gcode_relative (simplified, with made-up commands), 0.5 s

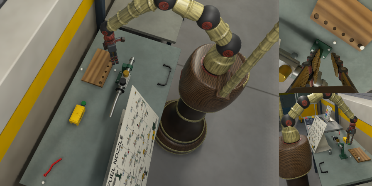R 663 28 186, -17 5 -98, 49 -86 -13, 31. Base. Camera 406 936 1556, 2 -46 -89, -97 -23 9

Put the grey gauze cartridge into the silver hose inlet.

G91 G1 X40.9 Y-112.3 Z-63.7 A-2.6 B-7.6 C-19.6 S31.3
